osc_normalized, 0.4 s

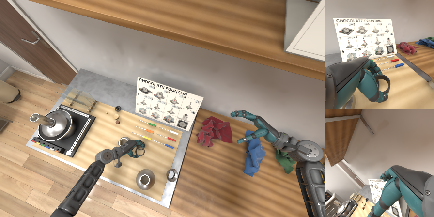R 357 -309 424, -1 94 -34, 100 1 1, 96, tips 15 -12 123, 21 106 124, 4 106 125, -13 107 122. L 289 144 92, -24 -48 -84, -90 43 1, 50, tips 15 -14 125, 24 -79 125, 6 -79 125, -10 -42 56. Base. Head 0 68. Camera 217 0 984, 37 0 -93, 0 -100 0

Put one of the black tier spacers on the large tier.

[0.000, 0.000, 0.000, 0.000, 0.000, 0.000, -1.00, 0.000, 0.000, 0.000, 0.000, 0.000, 0.000, 0.000, 0.000, 0.000, 0.000, 0.000, 0.000, 0.146, 0.476, 0.312, -0.005, -0.001, 0.334, 0.27, 0.000, 0.000, 0.000, 0.000, 0.000, 0.000, 0.000, 0.000, 0.000, 0.000, 0.000, 0.000, 0.000, 0.000, 0.000, 0.000, 0.000]
